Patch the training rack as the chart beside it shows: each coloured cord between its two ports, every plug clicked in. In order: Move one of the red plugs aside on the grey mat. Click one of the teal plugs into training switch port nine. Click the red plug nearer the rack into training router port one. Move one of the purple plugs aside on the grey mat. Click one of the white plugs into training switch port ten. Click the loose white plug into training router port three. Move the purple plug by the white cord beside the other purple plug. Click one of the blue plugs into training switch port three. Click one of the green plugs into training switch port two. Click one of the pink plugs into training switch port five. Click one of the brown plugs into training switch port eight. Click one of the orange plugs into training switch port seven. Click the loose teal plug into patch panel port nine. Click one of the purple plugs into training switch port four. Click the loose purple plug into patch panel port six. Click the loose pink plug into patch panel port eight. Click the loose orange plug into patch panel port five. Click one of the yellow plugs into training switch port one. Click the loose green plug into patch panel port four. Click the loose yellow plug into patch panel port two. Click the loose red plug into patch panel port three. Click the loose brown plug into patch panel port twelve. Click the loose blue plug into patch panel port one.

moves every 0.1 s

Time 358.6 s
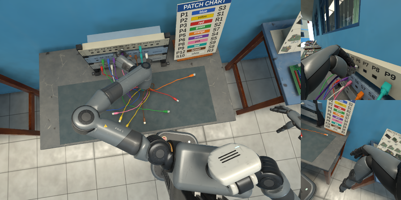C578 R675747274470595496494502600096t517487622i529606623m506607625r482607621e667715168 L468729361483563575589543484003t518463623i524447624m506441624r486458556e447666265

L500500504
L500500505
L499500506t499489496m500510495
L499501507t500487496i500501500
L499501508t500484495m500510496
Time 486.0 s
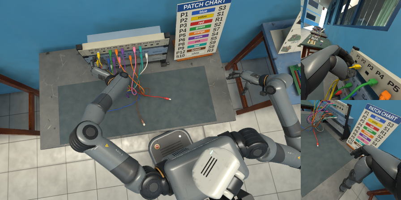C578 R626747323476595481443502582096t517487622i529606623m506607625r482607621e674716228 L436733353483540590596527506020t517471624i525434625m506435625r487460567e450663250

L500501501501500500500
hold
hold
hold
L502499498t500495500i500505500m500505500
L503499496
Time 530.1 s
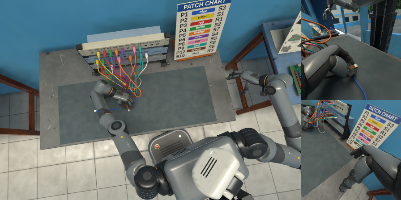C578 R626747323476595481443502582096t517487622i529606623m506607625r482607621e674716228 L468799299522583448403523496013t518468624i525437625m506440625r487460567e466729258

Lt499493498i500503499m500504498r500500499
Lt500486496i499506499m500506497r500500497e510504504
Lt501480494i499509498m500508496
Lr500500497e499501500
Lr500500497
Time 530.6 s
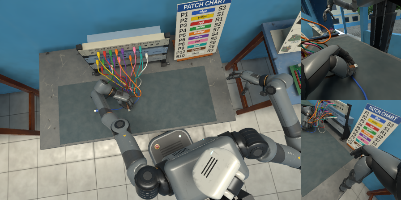C578 R627747323476595481443502582096t517487622i529606623m506607625r482607621e674716227 L469799299522582448403524496009t518465623i525438625m506441625r487460564e469729259

Lr500500497
Lr500500497
hold
Li499509497r500500497
L500495500
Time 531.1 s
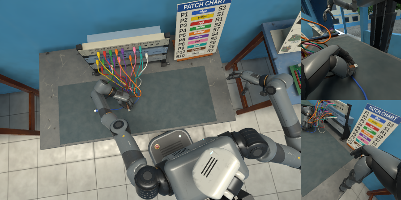C578 R627747323476595481443502582096t517487622i529606623m506607625r482607621e674716227 L469799299522582448403524496009t518465623i525438625m506441625r487459559e468729259

L500485501
L498475500499492500500t500485495r500499498
L498470499498482500500t500488496i499506498m500506497
L498470498498476500500t500487496i499507498m500507497r500499499e457486455
L498473499498474500500t501485495i499508498m500508497r500498499e465486455
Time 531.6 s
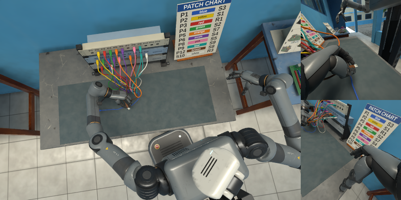C578 R626747323476595481443502582096t517487622i529606623m506607625r482607621e674716227 L469785299534581453407522471009t517465623i525438625m506440625r487458557e447722243

L498475499497472499500t501483494i499509497m500509496e471488455
L498476499497472498500
L498476498497473498500
L498476497497473498500
L498476497498473498500
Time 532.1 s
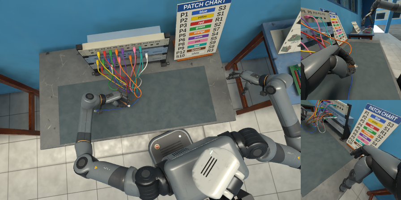C578 R626747323476595481443502582096t517487622i529606623m506607625r482607621e674716228 L469772299555579471433520428006t518462623i525441624m506440625r486457556e435715219

L498476498498473498500
L499477498498474498500
L501477499498474497500
L502478500498474497500
L504478501498474497500
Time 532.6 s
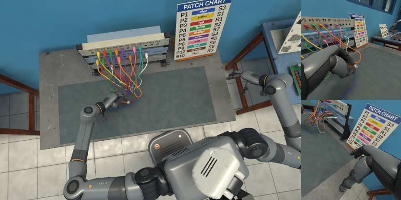C578 R626747323476595481443502582096t517487622i529606623m506607625r482607621e674716228 L469760300565576497476517404005t518462623i525441624m506440625r486457556e432704197

L506479502499473497500
L508480504500473497500
L510481505500474497500
L511482507500474496500
L513485510500474496500
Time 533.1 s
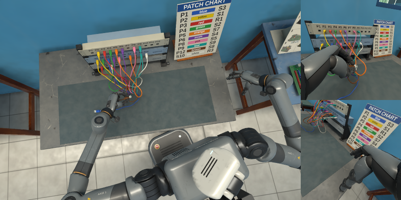C578 R626747323476595481443502582096t517487622i529606623m506607625r482607621e674716227 L474750303564572525521515403005t518462623i525441624m506440625r486457556e434692185

L514487511500474497500
L515488512501473497500
L516489513501473497500
L517491513501473497500
L517492513501473497500
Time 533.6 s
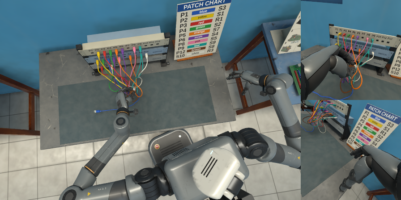C578 R627747323476595481443502582096t517487622i529606623m506607625r482607621e674716227 L482743311546568557569512429005t518462623i525441624m506440625r486457556e432694190

L517493513502474497500
L518493513502474498500e506555548
L519493514502473498500e514556559
L521492515502474498500e526557564
L522492517502475498500e540559563
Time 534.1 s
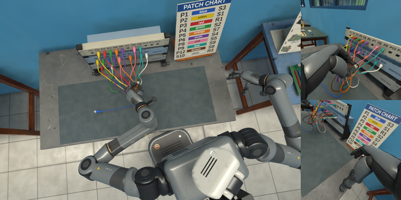C578 R626747323476595481443502582096t517487622i529606623m506607625r482607621e674716227 L491739319517565574595509470005t518462623i525441624m506440625r486457556e438723215

L523491518502476498500e548549562
L529487524502483499500
L535483531501493500500
L538481536t500490497i500504499m500509496
L538480536t500491497m500508496e534490548
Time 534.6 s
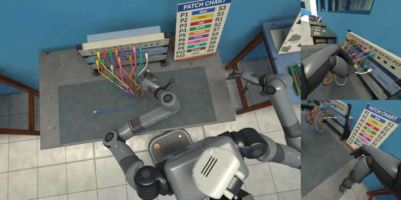C578 R626747323476595481443502582096t517487622i529606623m506607625r482607621e674716227 L507731335503563577599509489005t518462623i525440624m506440626r486457556e460736246

L535483538e533485543
L531487540t500488496i500505498m500510496e532485536
L524493544t501487495i500506498m500511495e529485529
L515501546t501486495i499507498e524486522
L506506541e517489515
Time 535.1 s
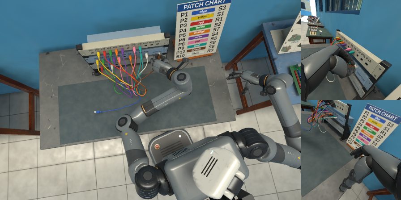C578 R627747323476595481443502582096t517487622i529606623m506607625r482607621e674716227 L520727358502564577599509489005t518461623i525441624m506439626r486457556e476728264

L500508533e511493509
L497507520e505496505
L497504510
L498502504t500488496i500506498
Lt500491497i500504498m500509496
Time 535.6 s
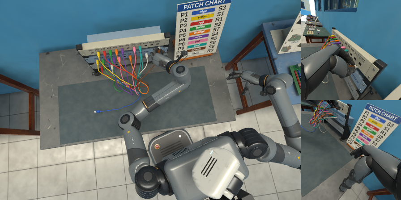C578 R626747323476595481443502582096t517487622i529606623m506607625r482607621e674716227 L520730366503563577599509489005t518462623i525441624m506439626r486457556e480725267

hold
hold
hold
hold
hold
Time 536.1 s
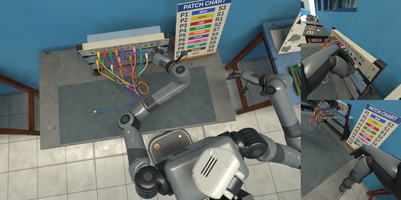C578 R626747323476595481443502582096t517487622i529606623m506607625r482607621e674716228 L520730366503563577599509489006t518462623i525440624m506439626r486457556e480726267

hold
hold
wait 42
L500499502501497505500
L501499505501495511500
L503499506501495514500
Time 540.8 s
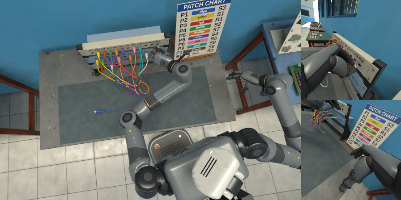C578 R626747323476595481443502582096t517487622i529606623m506607625r482607621e674716227 L519730367495562578598517493006t518462623i525440624m506439626r486457556e482724269

L503499505502495514500
L501499503501496511500
L500499502501498507500
L500499501500499503500
L500499500
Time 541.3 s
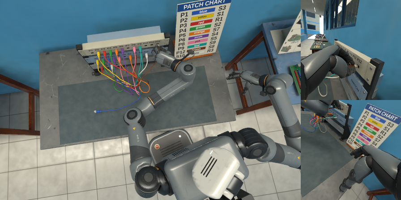C578 R626747323476595481443502582096t517487622i529606623m506607625r482607621e674716227 L520729369480559578594534499006t518462623i525440624m506439626r486457556e487721272

hold
hold
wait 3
L500501501500500501500
L500501502
L500501503500500501500
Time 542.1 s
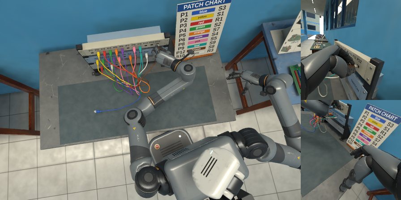C578 R626747323476595481443502582096t517487622i529606623m506607625r482607621e674716227 L520729369480559578594534499006t518462623i525440624m506439626r486457556e487721272

L499500503
L499500503
L500500504
L500500505
L499500506
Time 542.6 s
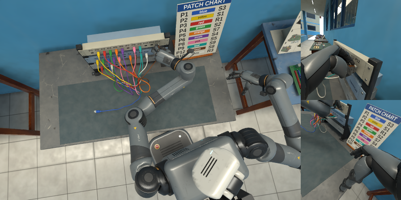C578 R626747323476595481443502582096t517487622i529606623m506607625r482607621e674716227 L519730371479559578594535499006t518462623i525440624m506439626r486457556e488721272

L499501506t500490497i500505499
L499501506t501488496i500506499m500510496
L499501505t501486495i499507498m500511495
L500501504
hold
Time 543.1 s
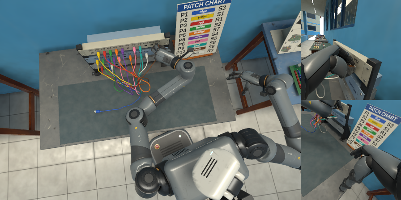C578 R626747323476595482443502582096t517487622i529606623m506607625r482607621e674716227 L519730372479559578594535499005t517462623i525441624m506440626r486457556e489720273

hold
Lt501488495i500505498m500510495r500501501
Lt500496498i500501499m500504497r500502504
Lt499506500i500496500m500498498r500502506
Lt499509501i501494501m500496499r500503507
Lt499510502i501493502m500496500r500501508
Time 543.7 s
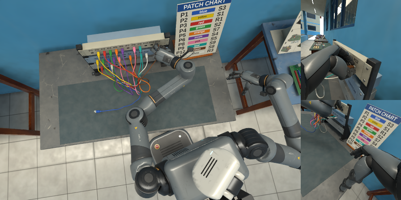C578 R626747323476595481443502582096t517487622i529606623m506607625r482607621e674716228 L519730372479559578594535499014t517468623i525440623m506436624r487460563e489720273

Lt500506501i501492502m500497500r500500506
Lt500502500i501492502m500498500
L499501502i501491502
L498500501
L498500500i501491502m500501500
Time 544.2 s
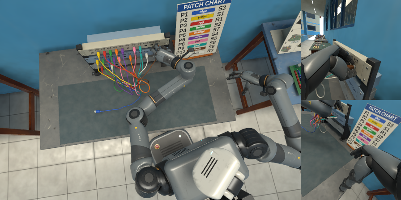C578 R627747323476595481443502582096t517487622i529606623m506607625r482607621e674716227 L520730372479559578594535499020t517472623i525437624m506433625r487460568e489720273

L498501497504500499500m500502500
L497504491510501497500i501493501r500500499e488507494
L497507486514501495500i500498500
L497507485515501495500i500504499
L499505488512501496500i500505499
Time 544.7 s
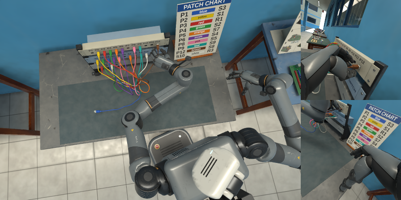C578 R626747323476595481443502582096t517487622i529606623m506607625r482607621e674716228 L518732367484543589596528504022t517472623i525432625m506435625r487460567e483725269

L501504494507501498500
L500502498503500499500i500502500
hold
hold
hold
L500500498t500496500i499505500m500505500
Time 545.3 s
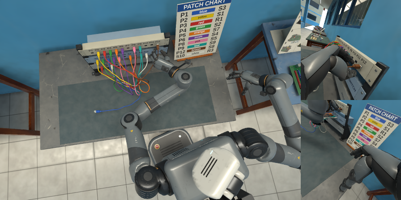C578 R626747323476595481443502582096t517487622i529606623m506607625r482607621e674716227 L519732366485539591596526505020t517472623i525435625m506435625r487460567e482727267

L499500497500501501500
Lt500496500i499506500m500505500
Lt500496500i499506500m500505500
Lt500496500i499506500m500505500
Lt500496500i500503500m500505500
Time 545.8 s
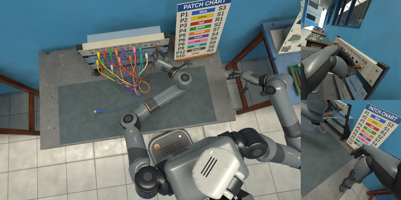C578 R626747323476595481443502582096t517487622i529606623m506607625r482607621e674716227 L518732365485539591596527504005t517465623i524443626m506444625r487460567e481727267

Lt500496500i500501499m500505500
Lt500496500i500500499m500505500
L500500501t500496500m500506500
L500500502t500496500m500505500
L500500503t500495500
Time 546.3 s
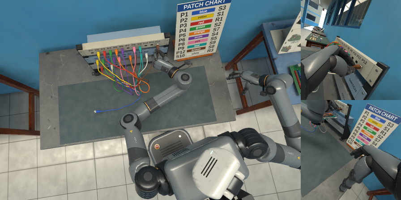C578 R626747323476595481443502582096t517487622i529606623m506607625r482607621e674716227 L518732365485539591596527504000t516461624i525442625m506451625r487460567e481727267

L501500505t501493498i500505499m500504498
L501500508t501492497i499506498m500505497r500500498
L500501511i499507498
L499502513r500500498
L498503515t501491497r500500498
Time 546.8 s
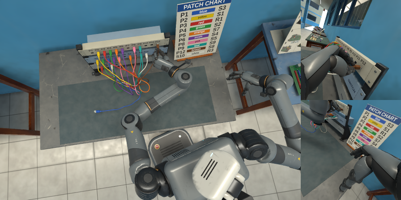C578 R626747322476595482443502582096t517487622i529606623m506607625r482607621e674716228 L518731366485538591596527505000t516461624i524443625m506453624r487459565e483726268

L499505517
L500506518t502489497i499506499m500505498
L501505516t502488496i499507498m500505497r500500499
L502505515t502486496m500506497
L500505512
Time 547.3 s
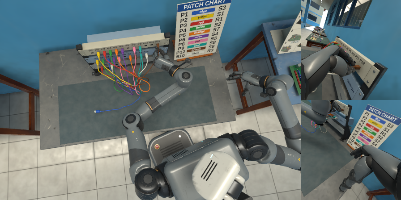C578 R626747322476595482443501582096t517487622i529606623m506607625r482607621e674716228 L519731367484538591596527506000t516461624i524444625m506453624r487459563e485726268

L498504509t502484495i499508497m500506497r500500499e496496501
L498504508
Lt503483493i499510496m500506496r500499499
hold
Lt503481493i499511496m500507496r500500499
L498503508
Lt503479492i499512496m500507496r500500499
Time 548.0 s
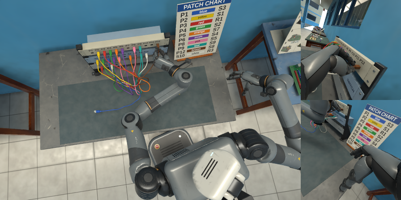C578 R627747322476595482443502582096t517487622i529606623m506607625r482607621e674716227 L519731367485538591596527505000t516459624i524443625m506455624r487459561e483726268

hold
R499501503 Lt503479491i499513495m500508495r500500499
Lt502486494i499508496m500501497r500500501
L498503507t501501498i500499498m500489500r500501504
Lt501511500i501493500m500485502r500501505
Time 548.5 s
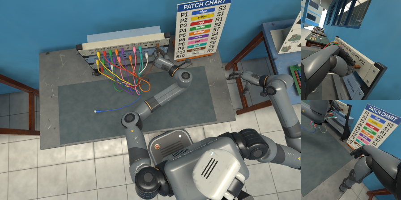C578 R627747323476595482443502582096t517487622i529606623m506607625r482607621e674716227 L519731367485539591596527505000t516461623i524442624m506449623r487459563e483726268

L499501504t501512500i501492500m500483502r500501505
R500501501 L501498496t501511501i501491502r500500504
L502493486t500504500i501491501
L504486471i500498500
R500499499 L505481458i500501500e493521484
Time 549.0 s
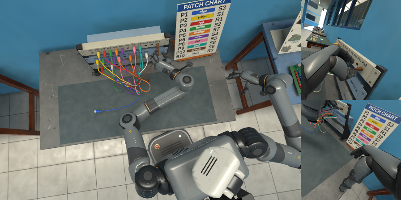C578 R627748323476595481443502582096t517487622i529606623m506607625r482607621e673716227 L520728361486539591596527504021t517472623i525433624m506435625r487460568e480727267

L497481452r500500499e495532475
L487487453e493535468
L474497459e488536460
L462508465e486536452
L456514470e486534445
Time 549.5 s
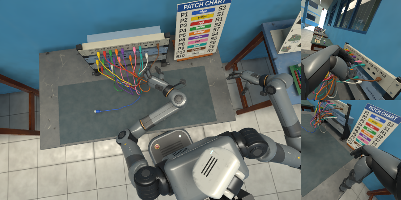C578 R627747323476595481443502582096t517487622i529606623m506607625r482607621e674716227 L508724336486539591596526503021t517472623i525435625m506435625r487460567e475745247

L454516472e483525444
L453517473
L454516474500499501500
L455516475498495500500e476498460
L456516475496490500500e484497469
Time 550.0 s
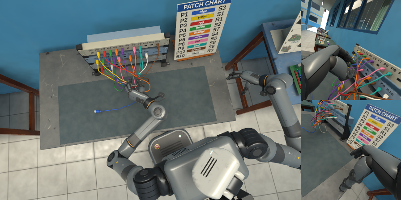C578 R626747323476595481443502582096t517487622i529606623m506607625r482607621e674716228 L483733322482541589596526508021t517472623i525435625m506435625r487460567e463751220

L456515475495485500500e495501476
L458515476494481500500e511511480
L457516476493480499500e526519481
L458516476492480498500e532520483
L457516476492480498500e530517488
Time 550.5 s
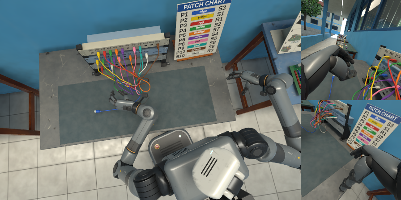C578 R627747323476595481443502582096t517487622i529606623m506607625r482607621e674716227 L458742308455552573589528536021t517472623i525435625m506435625r487460567e469757208

L456516476493479498500e532515493
L456517476493479497500e530513498
L457520477493480496500e528510503
L462527480494480496500e526508507
L467535483494480496500e519505511
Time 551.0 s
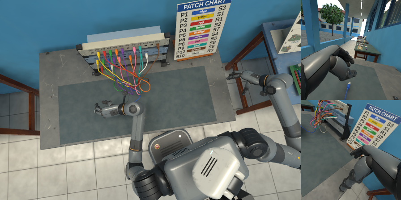C578 R627747323476595481443502582096t517487622i529606623m506607625r482607621e674716227 L435754295437563545573528563021t517472623i525435625m506435625r487460567e484763207

L477543489494480495500e513502517
L486549495495480494500e511501523
L494552499496480494500e512499527
L499550501496482495500e516498530
L501542501497488496500e515498523
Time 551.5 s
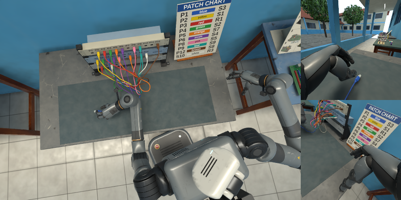C578 R626747323476595481443502582096t517487622i529606623m506607625r482607621e674716227 L429778293432571518552529581021t517472623i525435625m506435625r487460567e491764219

L501532501498494497500
L500519500
L500510500
L500505500
L500502500500500500500
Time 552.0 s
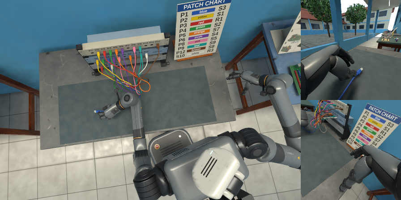C578 R626747323476595481443502582096t517487622i529606623m506607625r482607621e674716227 L429788293433573513548529583021t517472623i525435625m506435625r487460567e494763222

hold
L500499500
L499499500
L494502502500498499500
L488505504500497498500
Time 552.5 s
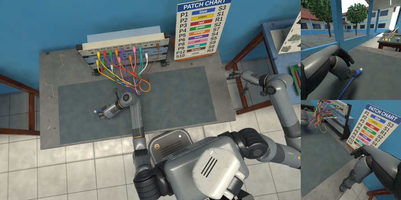C578 R627747323476595481443502582096t517487622i529606623m506607625r482607621e674716227 L428789293433574512546529584021t517472623i525435625m506435625r487460567e493763223

L484510506500496497500
L482514506500495497500
L487515504500496498500
L493515502
L498511501
